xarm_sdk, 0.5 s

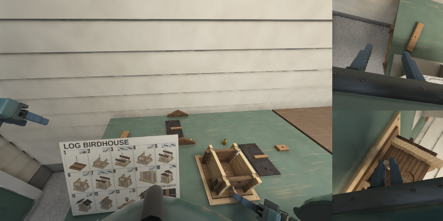R 223 -304 47, 71 52 -47, 0 67 74, 11. L 428 423 328, 47 -1 -88, -2 -100 0, 63. Base. Head -5 38. Camera 115 -8 592, 78 -7 -62, -9 -100 0
right.set_servo_cartesian([222.7, -304.4, 46.7, 122.6, 28.7, 143.2])
right.set_gripper_position(81)
left.set_servo_cartesian([427.6, 423.4, 327.8, -180.0, -27.9, -0.9])
left.set_gripper_position(483)
base.move(0.0, 0.0, 0.0)
head.move(-5.0, 38.1)

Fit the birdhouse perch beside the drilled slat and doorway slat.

right.set_servo_cartesian([234.2, -304.4, 46.8, 122.6, 28.7, 143.2])
right.set_gripper_position(1)
left.set_servo_cartesian([427.7, 423.4, 327.7, -180.0, -27.9, -0.9])
base.move(-0.1, -0.1, 0.0)
